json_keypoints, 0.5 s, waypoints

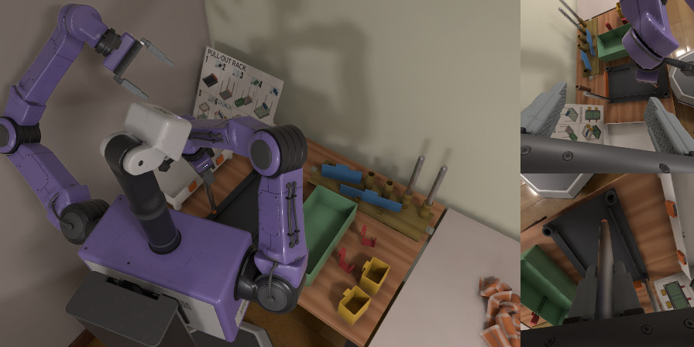R 354 74 257, 14 -9 -99, 54 84 -1, 18. L 402 188 547, 12 -70 -71, -73 42 -54, 94. Base. Camera -278 -378 1186, 58 26 -77, 35 -94 -5
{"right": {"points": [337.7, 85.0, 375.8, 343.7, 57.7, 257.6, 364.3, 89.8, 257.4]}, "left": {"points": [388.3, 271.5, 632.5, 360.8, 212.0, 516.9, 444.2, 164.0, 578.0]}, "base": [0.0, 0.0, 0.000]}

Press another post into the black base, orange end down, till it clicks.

{"right": {"points": [317.9, 123.2, 346.4, 328.9, 104.7, 227.9, 339.6, 121.5, 227.9]}, "left": {"points": [388.4, 271.0, 632.5, 360.8, 211.5, 516.9, 444.3, 163.5, 578.0]}}
